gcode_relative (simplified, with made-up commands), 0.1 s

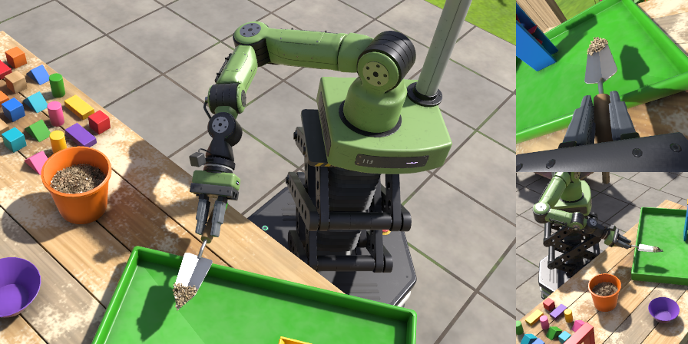R 297 -384 113, 85 -16 -51, -31 -92 -24, 23. Camera 1091 -412 1165, -67 10 -73, 6 99 9

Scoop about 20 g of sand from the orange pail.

G91 G1 X1.8 Y-0.7 Z3.9 A0.8 B2.1 C0.0 S0.0
